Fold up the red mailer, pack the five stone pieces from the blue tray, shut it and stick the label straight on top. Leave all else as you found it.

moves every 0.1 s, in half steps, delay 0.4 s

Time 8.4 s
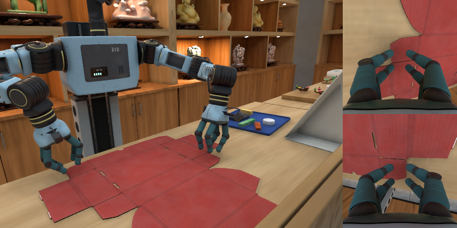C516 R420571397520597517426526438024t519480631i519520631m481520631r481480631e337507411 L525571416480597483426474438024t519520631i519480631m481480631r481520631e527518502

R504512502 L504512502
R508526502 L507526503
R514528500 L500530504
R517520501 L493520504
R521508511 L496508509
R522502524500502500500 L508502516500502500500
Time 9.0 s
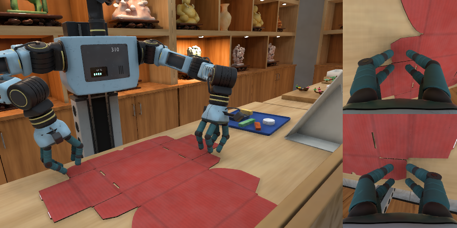C516 R421572397520597517426526438024t519480631i519520631m481520631r481480631e337508410 L525572416480597483426474438024t519520631i519480631m481480631r481520631e527519502

R530502540500504500500 L524502527500504500500
R537502552500506500500 L537502533500506500500
R542502561500506500500m500498500 L544502536500506500500
R544502562500506500500i500499500 L545502538500506500500
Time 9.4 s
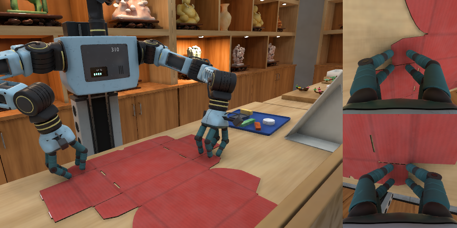C516 R423575398520597517426526438024t519480631i519520631m481521631r481480631e339509409 L525575417480597483426474438024t519520631i519480631m481480631r481520631e527520502

R537502555 L537502533
R527500544501504497500m500498500 L529498527500504500500
R512488530 L522488517
R502476511502502496500m500498499 L517476508498502504500m500498501
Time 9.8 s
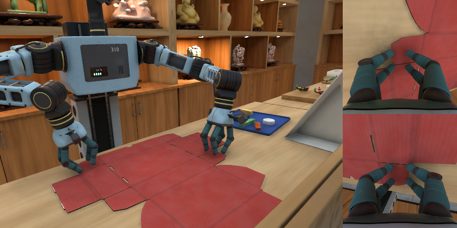C516 R430575407520597515423525441025t519480631i519521631m481521631r481480631e344512407 L532575423480597484423474441024t519520631i519480631m481481631r481520631e530520507

R515474472508500490500m500498500 L518470506489500516500
R536480433514500482500m500500499 L518474506477500531500
R555488407519500474500m500501500 L520482509469500541500m500500499
R564490394520500471500 L521488508465500546500m500501500
